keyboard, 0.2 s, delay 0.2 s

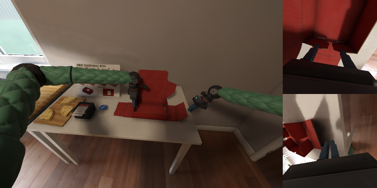R 369 586 546, -51 86 5, 85 52 -9, 9. L -53 550 599, 0 100 0, -11 0 -99, 71. Base. Head 5 38. Camera 640, 0 62 78, 100 0 0

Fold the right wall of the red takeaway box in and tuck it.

R> a24 f6 w3
